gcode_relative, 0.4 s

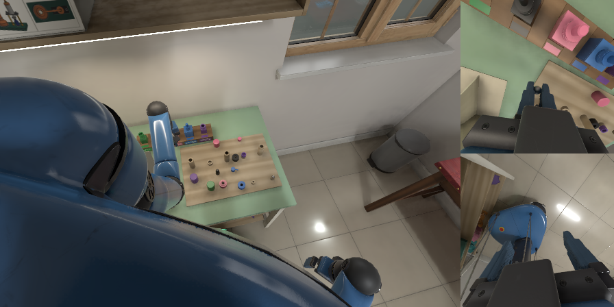R 230 -235 131, 0 0 -100, -8 -100 0, 94. L 395 527 113, -1 -1 -100, 87 -49 0, 15. Base. Head 30 59. Camera 88 34 891, 44 26 -86, 50 -87 0

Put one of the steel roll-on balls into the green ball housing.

T2 G91 G1 X-13.4 Y91.7 Z8.6 A0.0 B-0.3 C0.9 S10.0
